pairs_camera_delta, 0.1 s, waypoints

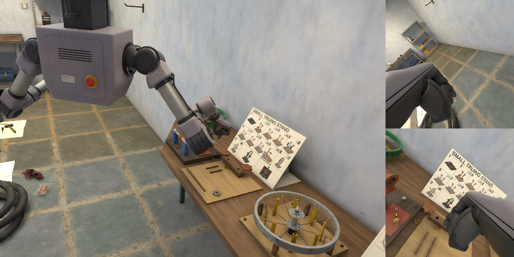R 137 47 1521, -8 91 42, 89 -11 43, 0, tips 21 44 80, 20 47 125, 5 44 74, -11 40 66, -27 37 60. L -722 -194 1696, -6 90 43, 17 43 -89, 0, tips 21 -44 81, 20 -47 125, 5 -44 74, -11 -40 66, -27 -38 60. Base. Camera 871, 6 -90 -42

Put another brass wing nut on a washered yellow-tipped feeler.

R: position x=+15 y=+35 z=+12 rotation rx=+4.3 ry=+0.0 rz=-8.5 thumb thumb_x=+0 thumb_y=+0 thumb_z=+0 index index_x=+0 index_y=+0 index_z=+0 middle middle_x=+0 middle_y=+0 middle_z=+0 ring ring_x=+0 ring_y=+0 ring_z=+0 little little_x=+0 little_y=+0 little_z=+1 | L: position x=+0 y=+0 z=+0 rotation rx=-0.3 ry=+0.5 rz=+0.2 thumb thumb_x=+0 thumb_y=+0 thumb_z=+0 index index_x=+0 index_y=-1 index_z=+0 middle middle_x=+0 middle_y=+0 middle_z=+0 ring ring_x=+0 ring_y=+0 ring_z=+0 little little_x=+0 little_y=+1 little_z=+0 | base forward=+0 left=+0 turn_left=+0.0
